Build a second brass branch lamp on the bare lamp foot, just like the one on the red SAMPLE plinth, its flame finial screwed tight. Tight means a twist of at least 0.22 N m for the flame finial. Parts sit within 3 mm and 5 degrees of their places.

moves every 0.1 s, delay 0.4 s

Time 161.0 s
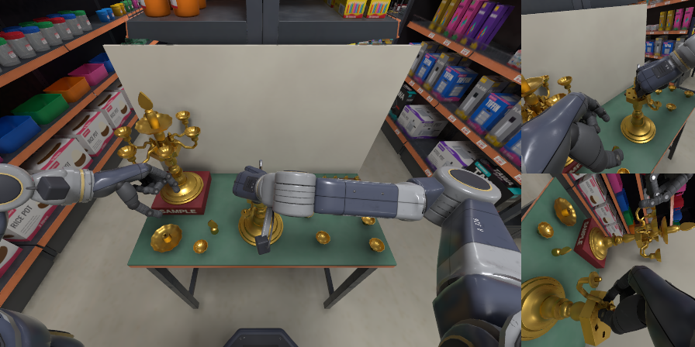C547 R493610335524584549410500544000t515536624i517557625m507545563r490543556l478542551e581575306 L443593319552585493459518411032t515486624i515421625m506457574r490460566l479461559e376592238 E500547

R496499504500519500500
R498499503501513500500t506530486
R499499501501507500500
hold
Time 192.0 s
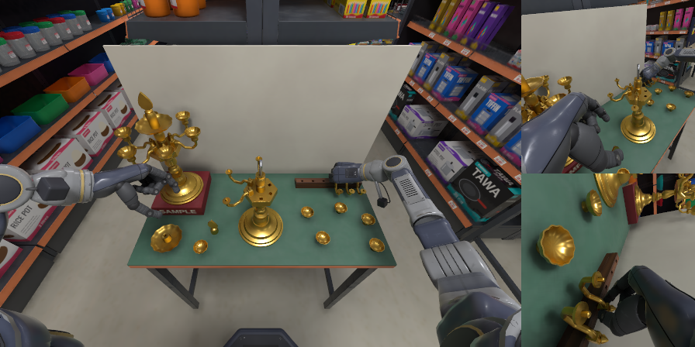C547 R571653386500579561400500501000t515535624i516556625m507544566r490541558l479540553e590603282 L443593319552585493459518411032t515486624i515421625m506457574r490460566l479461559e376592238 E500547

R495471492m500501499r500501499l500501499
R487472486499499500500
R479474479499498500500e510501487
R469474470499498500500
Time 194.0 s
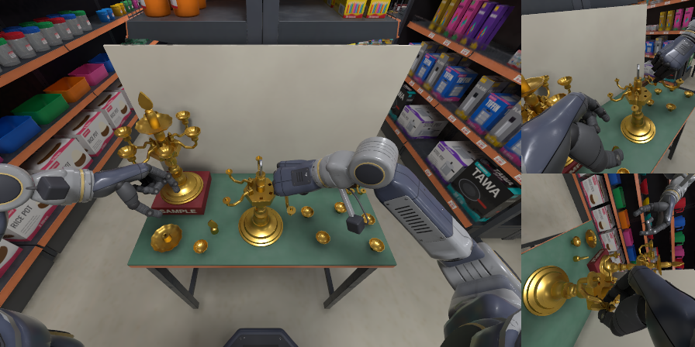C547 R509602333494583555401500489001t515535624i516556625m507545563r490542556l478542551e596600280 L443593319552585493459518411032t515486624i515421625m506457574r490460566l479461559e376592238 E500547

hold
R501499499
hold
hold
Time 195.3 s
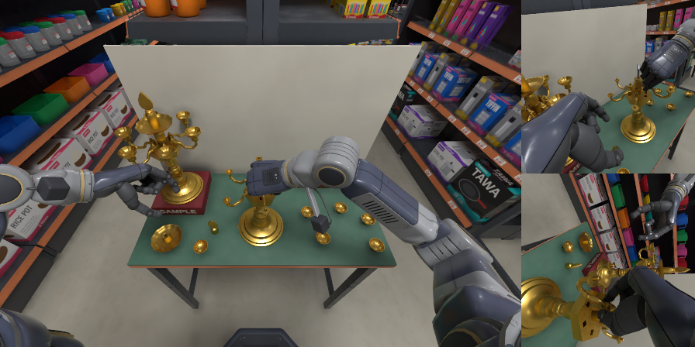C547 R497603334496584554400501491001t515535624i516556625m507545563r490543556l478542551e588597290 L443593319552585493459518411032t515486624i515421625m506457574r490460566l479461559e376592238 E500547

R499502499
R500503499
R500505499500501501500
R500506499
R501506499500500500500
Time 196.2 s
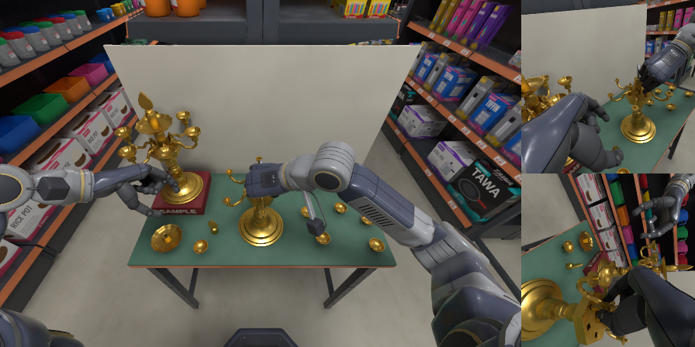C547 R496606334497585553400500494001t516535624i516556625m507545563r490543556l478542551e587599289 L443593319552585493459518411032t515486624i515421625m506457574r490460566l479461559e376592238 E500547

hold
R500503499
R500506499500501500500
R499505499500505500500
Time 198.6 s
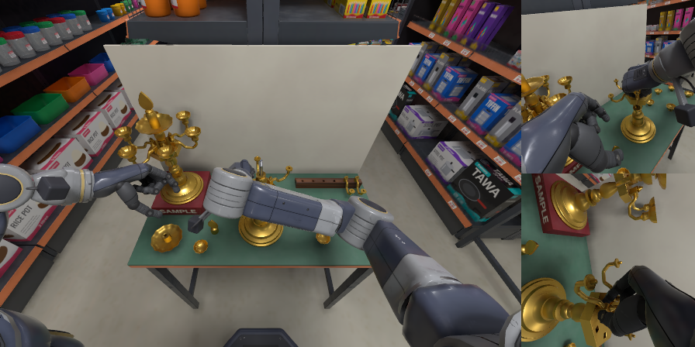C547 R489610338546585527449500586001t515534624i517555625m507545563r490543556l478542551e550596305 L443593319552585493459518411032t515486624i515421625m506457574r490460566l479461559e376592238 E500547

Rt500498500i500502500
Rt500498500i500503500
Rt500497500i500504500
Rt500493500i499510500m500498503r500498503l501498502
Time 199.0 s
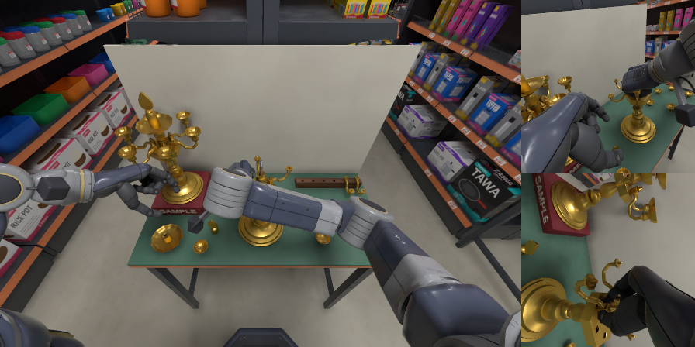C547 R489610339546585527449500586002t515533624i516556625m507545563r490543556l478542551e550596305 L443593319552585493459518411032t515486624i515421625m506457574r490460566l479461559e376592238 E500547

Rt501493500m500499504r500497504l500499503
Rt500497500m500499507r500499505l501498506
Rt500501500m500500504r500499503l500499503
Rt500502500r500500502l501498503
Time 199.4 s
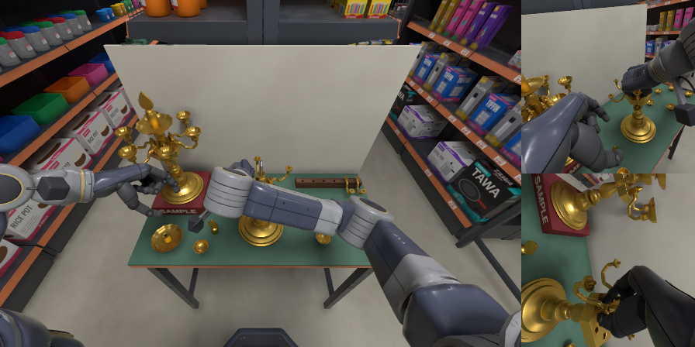C547 R489610339546585527449500586007t514530624i516559626m507545563r490543556l478542551e551596305 L443593319552585493459518411032t515486624i515421625m506457574r490460566l479461559e376592238 E500547

R501500499m500500502r500500502l501499503
Rr500500502
Ri499501500r500500502l500500502
R501498499m499500502r500500502
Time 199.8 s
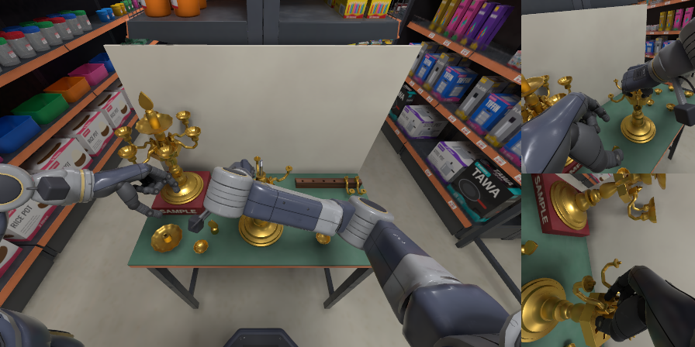C547 R489610339546585527449500586015t515525624i515567625m507544569r490541561l478540556e551596305 L443593319552585493459518411032t515486624i515421625m506457574r490460566l479461559e376592238 E500547

R497492496r500500502l500500501
R493484494i500501500m500500502r500500502
R492480492m500500502
R494479490500498500500i500499500m500500502
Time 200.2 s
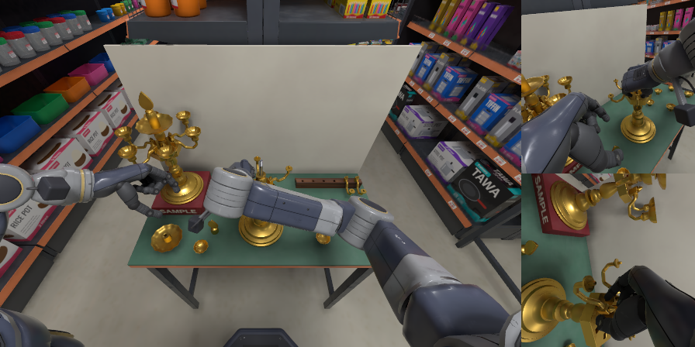C547 R489610339546585527449500586015t515526624i515567625m507544571r490540564l479539559e551596305 L443593319552585493459518411032t515486624i515421625m506457574r490460566l479461559e376592238 E500547

R502478488499495500500i500499500
R513477486497493500500e512478510
R527480485496491499500e532473512
R540483486495489499500e544478505
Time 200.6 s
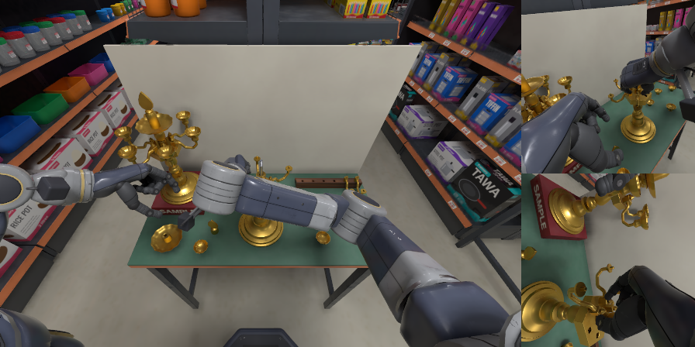C547 R486603336545585527448500586015t515526624i515569625m506543573r490540566l479539560e546593307 L443593319552585493459518411032t515486624i515421625m506457574r490460566l479461559e376592238 E500547

R545489491494488499500e556482498
R546495499494488498500e565480491
R547504511495487498500e572484479
R548512521496487499500e568499467
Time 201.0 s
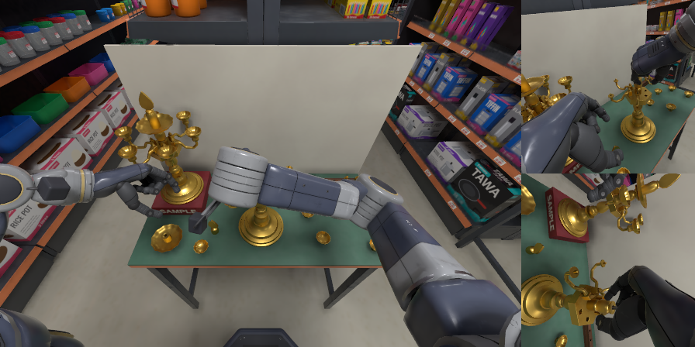C547 R493594331543586529438504579015t515526624i515568626m506543574r490540566l479539560e552585311 L443593319552585493459518411032t515486624i515421625m506457574r490460566l479461559e376592238 E500547

R549519528498488500500e557519457
R548524533500487500500e542534452
R547526535503487501500
R547528535505487502500
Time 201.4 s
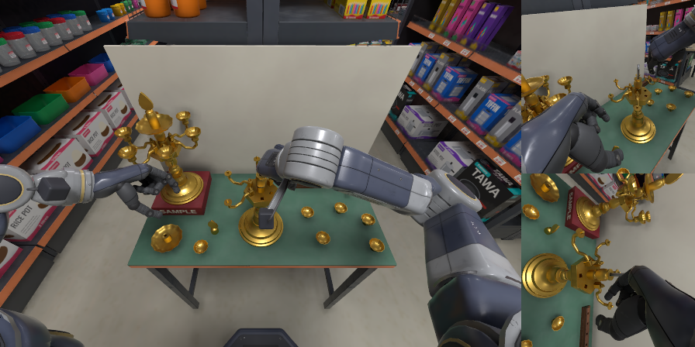C547 R513594333539587531425511565015t515526624i515568626m506543574r490540566l479539560e579578306 L443593319552585493459518411032t515486624i515421625m506457574r490460566l479461559e376592238 E500547

R547529534506487502500
R546530533506487502500
R545530534506487502500
R545530534505487502500
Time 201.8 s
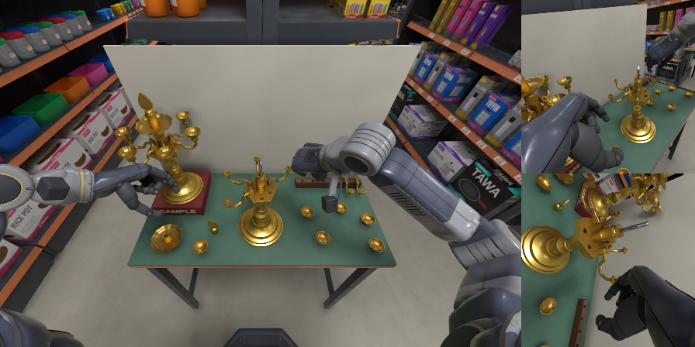C547 R533605348532587538413510549015t515526624i515568626m506543574r490540566l479539560e599589286 L443593319552585493459518411032t515486624i515421625m506457574r490460566l479461559e376592238 E500547

R546530535505487502500
R546529535506487502500
R544527533506487501500
R541527531505488501500
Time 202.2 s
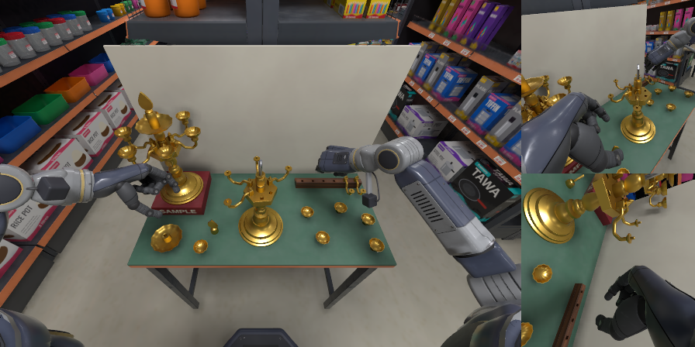C547 R553618363520584550405503532015t515526624i515568626m506543574r490540566l479539560e603598270 L443593319552585493459518411032t515486624i515421625m506457574r490460566l479461559e376592238 E500547

R534527526504489501500
R526529519503491500500
R516528511503494500500
R507526503502497500500
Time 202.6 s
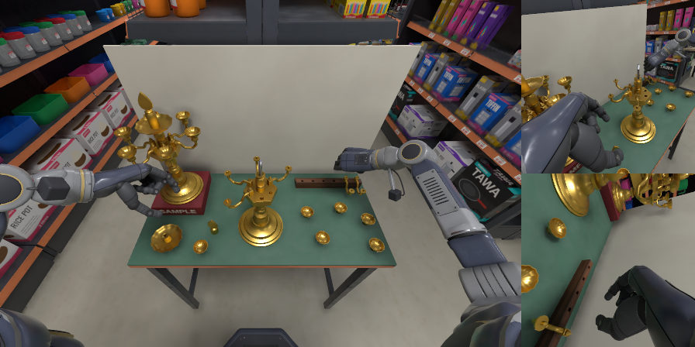C547 R572631379507581559401498513015t515526624i515568626m506543574r490540566l479539560e601600271 L443593319552585493459518411032t515486624i515421625m506457574r490460566l479461559e375592238 E500547

R502517499
R501506499500500499500
hold
hold
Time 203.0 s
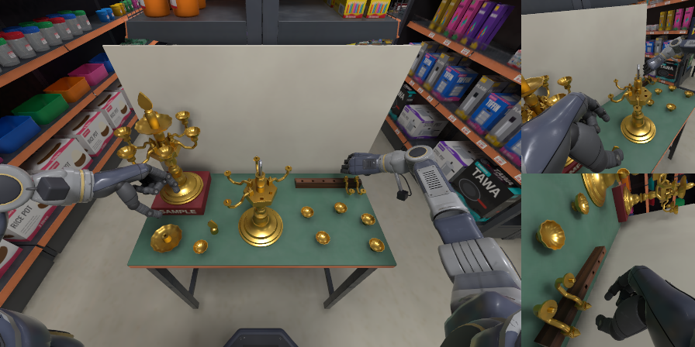C547 R582643386498578563400496501015t515526624i515568626m506543574r490540566l479539560e596597282 L443593319552585493459518411032t515486624i515421625m506457574r490460566l479461559e375592238 E500547

hold
hold
hold
Re502496501
R499499499
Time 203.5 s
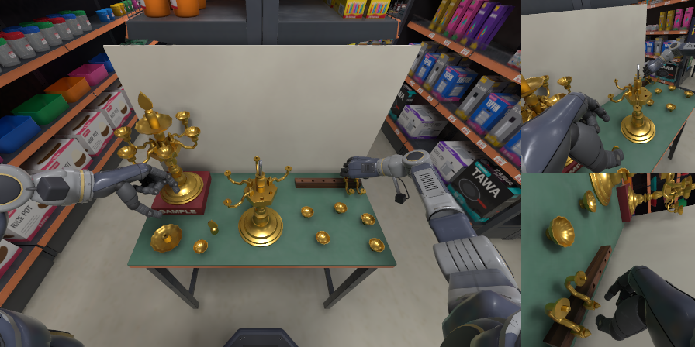C547 R582646386498578563400497501015t515526624i515568626m506543574r490540566l479539560e594598283 L443593319552585493459518411032t515486624i515421625m506457574r490460566l479461559e376592238 E500547

hold
hold
R500507498499500499500t500503500i500497500
R499515498499500497500t500505500i500494500
R499516498t500505500
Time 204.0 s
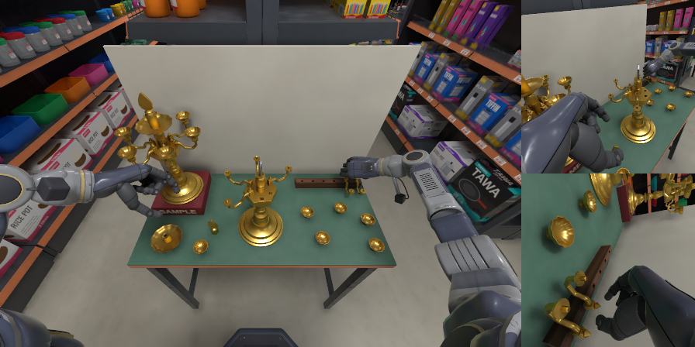C547 R582646386498578563400497501015t515526624i515568626m506543574r490540566l479539560e595597283 L443593319552585493459518411032t515486624i515421625m506457574r490460566l479461559e376592238 E500547

R499512499t500505500i500494500
R500506499t500505500i501494500
Rt500504500i501494500
Rt500499500i501494500
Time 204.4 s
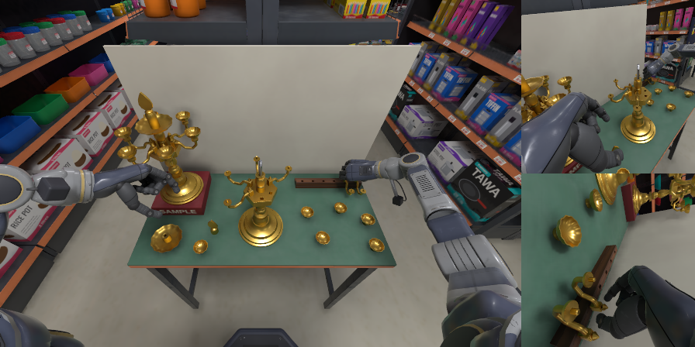C547 R582651386500579562400500501010t515529624i515564626m506543574r490540566l479539560e594598283 L443593319552585493459518411032t515486624i515421625m506457574r490460566l479461559e376592238 E500547

Rt501506498i501494498
Rt502518494i503483493m500500498r500500498l500501498
Rt503529488i505474487m500500497r500500497l501500497
Rt504532486i506471485m500500497l501500497
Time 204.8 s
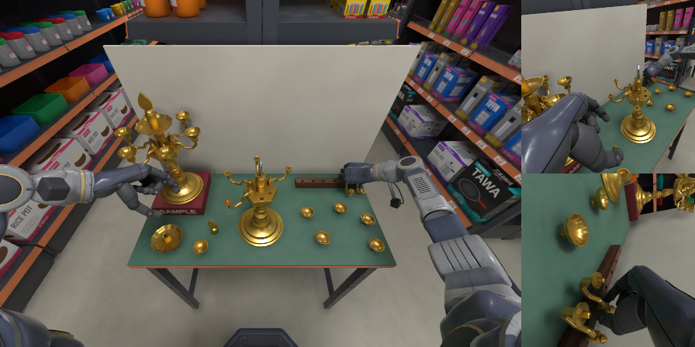C547 R582653386500579562400500501003t515533625i516559626m506543574r490540566l479539560e593599284 L443593319552585493459518411032t515486624i515421625m506457574r490460566l479461559e376592238 E500547

Rm500500497r500500497l501500497
Rm500500497r500500497
Rm500500497l500500498
R500493499m500500497r500500497l500500498
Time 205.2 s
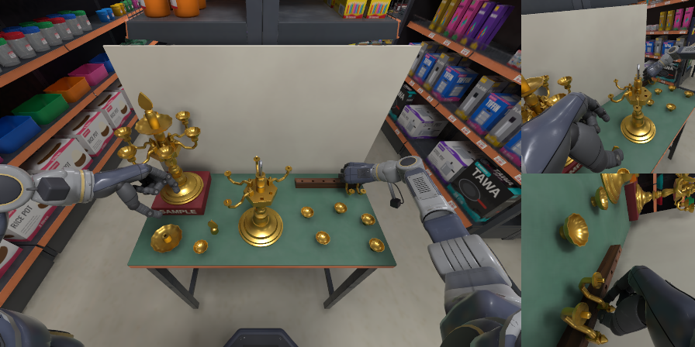C547 R582653386500579562400500501000t515534624i516556625m506544572r490540564l479539557e593599284 L443593319552585493459518411032t515486624i515421625m506457574r490460566l479461559e376592238 E500547

R500483498
R499474496500500500500m500500497r500501497l500501498
R496471494
R488471489499499500500i506471485m500500497l500501498
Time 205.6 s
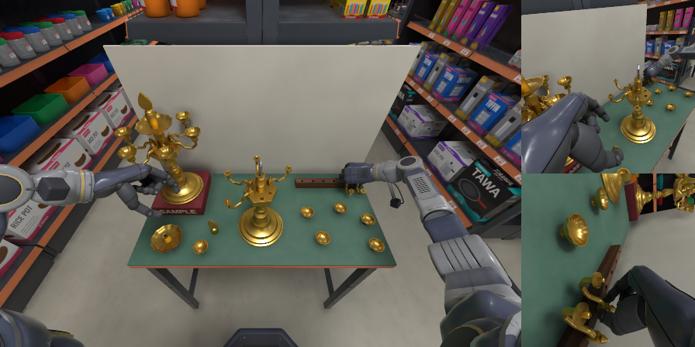C547 R582653386500579562400500501000t515535624i516556625m506544569r490540561l479539555e593599284 L443593319552585493459518411032t515486624i515421625m506457574r490460566l479461559e376592238 E500547

R479473482r499501498l500501499e512501484
R469474474499498500500e512504479
R460474467498498500500m500501498r499501499l500501499e509507478
R455473463498498500500e506507481
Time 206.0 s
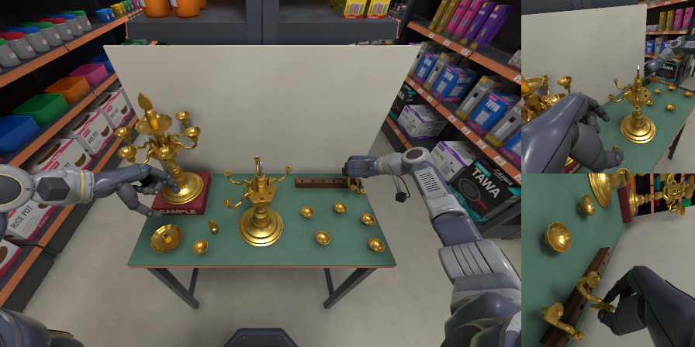C547 R580642384500579562400500501000t515535624i516556625m506544566r491541558l479540552e596598281 L443593319552585493459518411032t515486624i515421625m506457574r490460566l479461559e376592238 E500547

R453472462498497501500e505505485
R454472463498497501500e504502490
R454473463498497500500e503499495
R454472463499497500500e502497500
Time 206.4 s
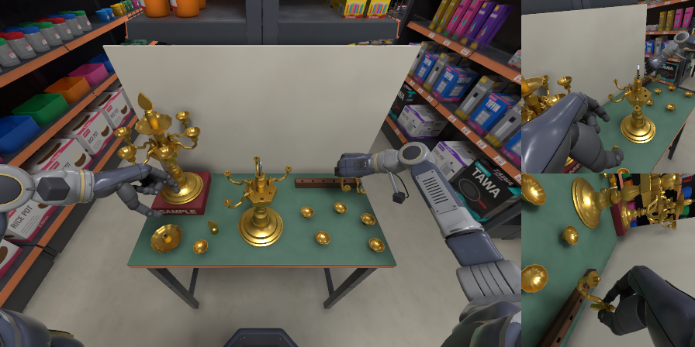C547 R565631373500580560400500499000t515535624i516556625m506545563r490542556l478541551e601600272 L443593319552585493459518411032t515486624i515421625m506457574r490460566l479461559e375592238 E500547

R454473463499497500500e501496504
R454473462498497501500e500494510
R454473462498497501500e499491515
R454474465498498500500
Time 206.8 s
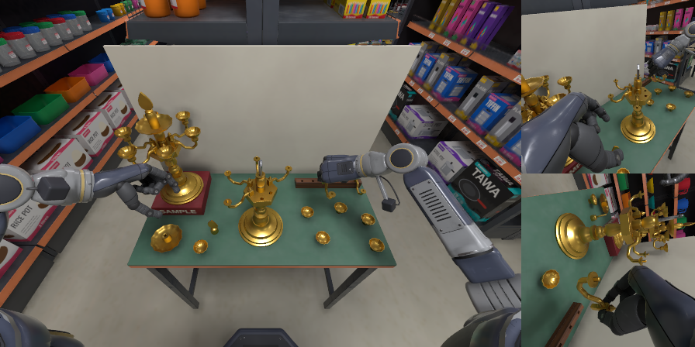C547 R545619357497581558400500495001t515535624i516556625m506545563r490542556l478542551e603601267 L443593319552585493459518411032t515486624i515421625m506457574r490460566l479461559e376592238 E500547

R452477468498498500500
R453483474
R457491484499500500500
R464498494499501500500e481491529
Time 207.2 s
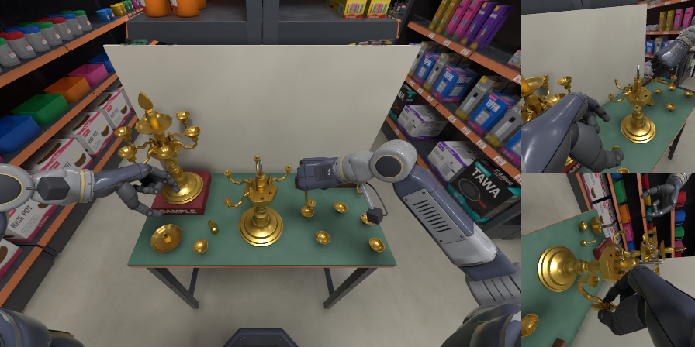C547 R524607341495583556400500491001t515535624i516556625m506545563r490542556l478542551e603599270 L443593319552585493459518411032t515486624i515421625m506457574r490460566l479461559e376592238 E500547

R470503502499502501500e482494523
R480504504
R492502502
hold
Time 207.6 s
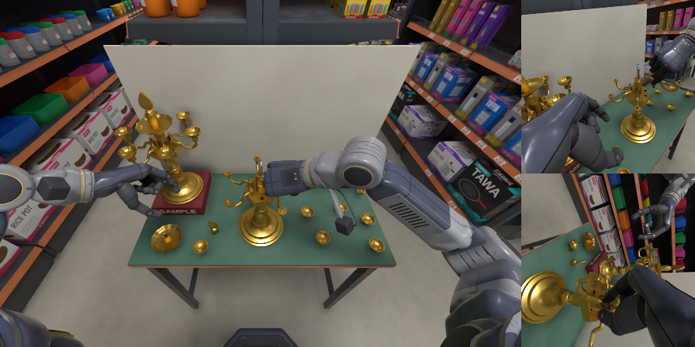C547 R504602332495584554401501490001t515535624i516556625m506545563r490542556l478542551e597593284 L443593319552585493459518411032t515486624i515421625m506457574r490460566l479461559e376592238 E500547

hold
hold
hold
hold
